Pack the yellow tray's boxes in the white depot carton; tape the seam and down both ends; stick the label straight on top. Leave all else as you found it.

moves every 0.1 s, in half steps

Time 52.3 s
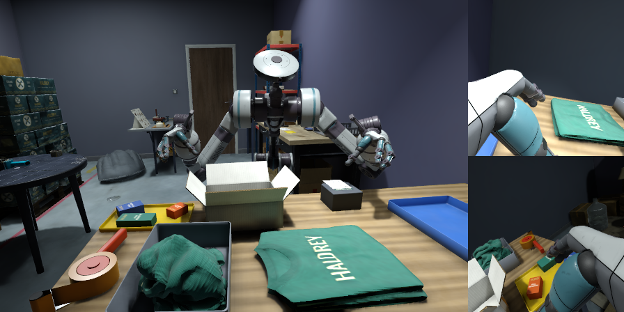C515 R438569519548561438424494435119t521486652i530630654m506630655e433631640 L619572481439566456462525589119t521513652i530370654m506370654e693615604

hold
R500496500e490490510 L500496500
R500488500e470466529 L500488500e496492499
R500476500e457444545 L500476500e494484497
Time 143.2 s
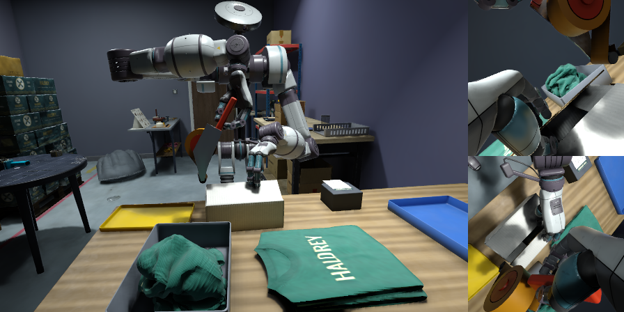C515 R489527466438564455573568497016t522541653i531579654m507578654e395477506 L517584465488590458526544586028t522467653i530415655m506422655e595587598

R506524500 L504514496526504492500t499497500i500501500m500501499
R508524503 L506514497526504492500t500499499i500506499m500502498
R510522501 L506512497526506492500m500502499
R513520502500500503500 L506512500526506492500
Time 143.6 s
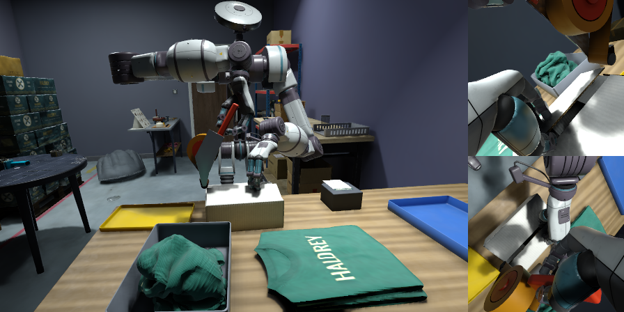C515 R491532466438564455573568497016t522541653i531579654m507578654e396480506 L518586465492596474532527591021t523463652i530420654m506422654e597583588

R513520502 L507512499526506492500
R514520503 L507514499527504490500t499499500i500503500m500504499
R516518502 L507514499524504490500
R516516502 L503516503518504493500
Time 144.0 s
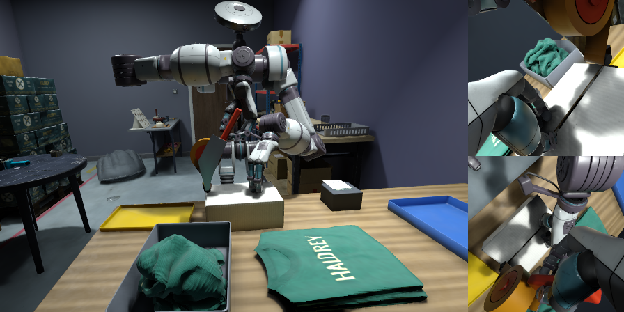C515 R494536467437564455572569497016t522541653i531579654m507578654e399482505 L519588466497600491535510593018t524461652i530421654m506426654e598579578

R516516502499500504500 L504520504514502494500
R516518502 L504522507513502496500t498500500i500504499m500501500
R514514503 L504518504510502496500t498500500i500504499
L503518503t499501501i500504499m500501500
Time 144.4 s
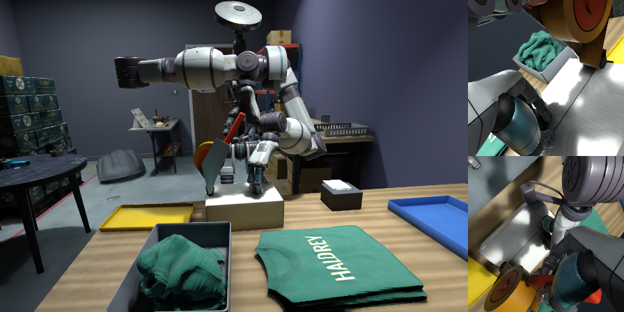C515 R496540467436563455572570496016t522541653i531579654m507578654e402484503 L520589467499600498537502593013t523458651i530422654m506427653e597578575

Lt499500501i500505499m500501500
Lt499498500i500506499m500501500
Lt499497500i500507499m500501500
Lt499497500i500506499
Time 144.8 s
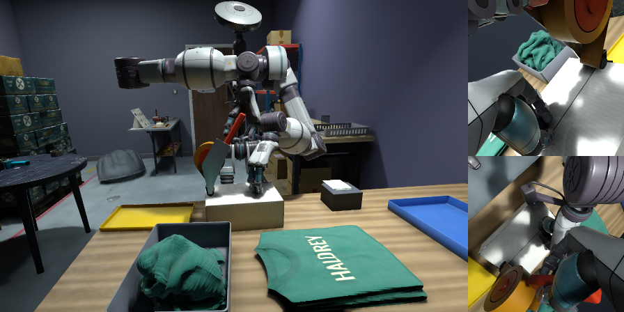C515 R496540467437563455572570497016t522541653i531579654m507578654e402484503 L520589467499600498537502593009t523456651i530425654m506428653e597578574

Lt500496499i500507498m500501499
R500496497 Lt500495498i500506498m500502499
R501494496e500490500 L501516499t500495498i500504499
Re500490500 Lt500494499
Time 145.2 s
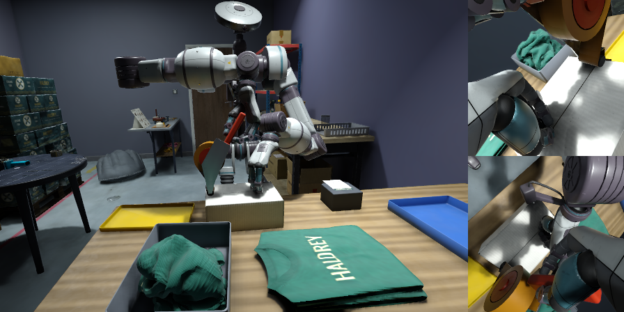C515 R496539467437563455572570496016t522541653i531579654m507578654e402484503 L520589468500600499537501593001t523452649i530432652m506429652e597578574

Lt500494499i500502500m500501500
hold
Lt499498500m500499500
R499500499500498503500 Lt499502501i500498501m500498501
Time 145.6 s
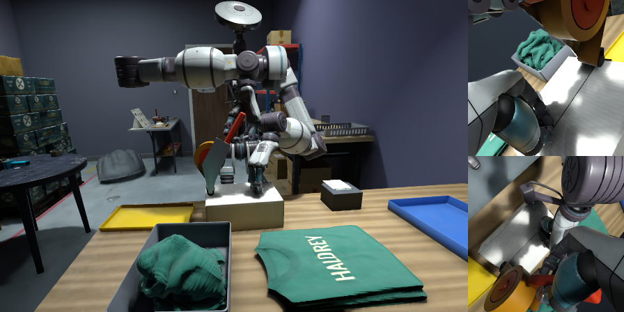C515 R496539467437563455572570497016t522541653i531579654m507578654e402483503 L520589468500600499537501593000t523450650i530433652m506430652e597577574

R500502500508492509500 Lt499504501i500497501m500497501
R501506501514484514500 Lt499506502i500496501
R506510500513486510500 Lt499507503i500495502m500497502
R506516500507492501500
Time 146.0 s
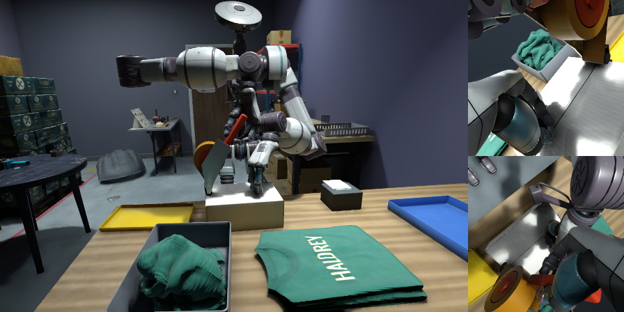C515 R497541468437563454568573507016t522541653i531579654m507578654e404483502 L520589467500600499537501593001t523451650i530431652m506429653e597577574

R504512499504498487500t503528489i498482494 Lt499505502i500497501m500498501
R503508500504500476500 Lt498506502i500497501
R500504500504502468500 Lt498507502i500496501
R500504500503502463500 Lt498508502m500497501
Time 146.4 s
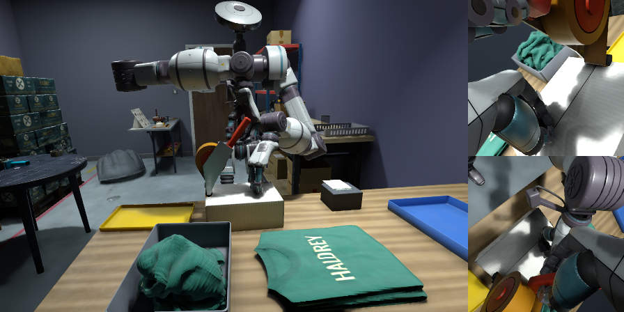C515 R498542468449574456579561509015t520543652i529580654m507580655e398487506 L520589467500600499537501593001t523451650i530431653m506428653e597577574

R499504499503504460500t506525490m500487494e430526541
R499506499505502459500
R499504499505502462500t508523492m500484493 Lt499507502m500498501
R499504499503502466500 Lt499506502i500498501m500499501
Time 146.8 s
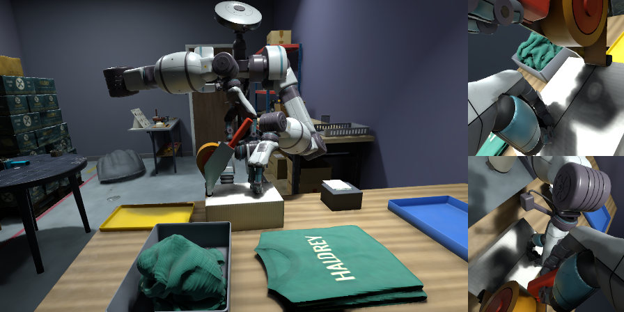C515 R498543468467585458591540509016t518543652i529578654m506581656e386492513 L520589467500600498537502593002t523452650i530430652m506428653e597578574

R501504499503502477500 Lt499505502
R503508497503500486500t510527491i500485495
R503510497
Lt499506502
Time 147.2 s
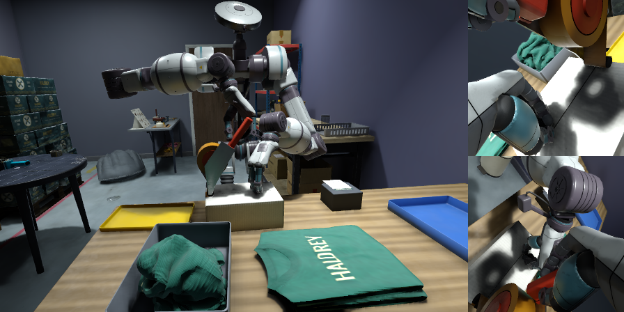C515 R499543468472586458593535509016t517541652i529577654m506580655e383493516 L520589467500600498537502593002t523451650i530430653m506428653e597577574

Rt512528490i500486495m500486493 Lt499507502i500497501
hold
Lt499508502m500498501
L499508504496498501500
L493494513487496504500
L486486523477494508500t499507502
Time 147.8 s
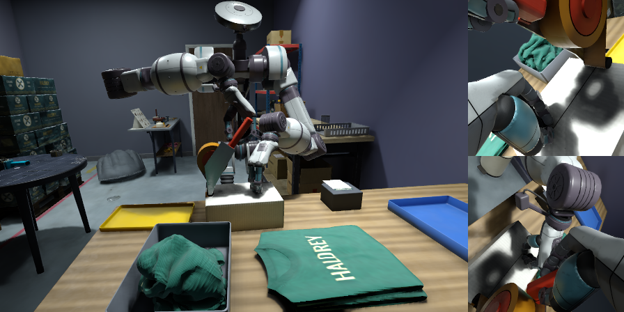C515 R499543468472586458593535509016t518541652i529577654m506580655e383493516 L519589468499600495536505593006t522454651i530428653m506426654e597579577

Rt513528490 L481484530466494511500t499506502i500497501m500499500
R506510503503502494500 L480490534459494512500
R514510503503502497500 L483496531466494511500m500499500
hold
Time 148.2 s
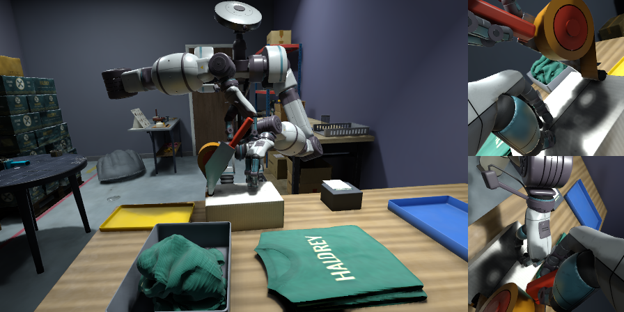C515 R500543468471586458593535508016t519541652i529577654m506580655e384493515 L516587474492596473531528591014t521460653i530426654m506425654e598585593

R507510499
L500502497497500500500
hold
R499510501503500494500 L499502501500500500500
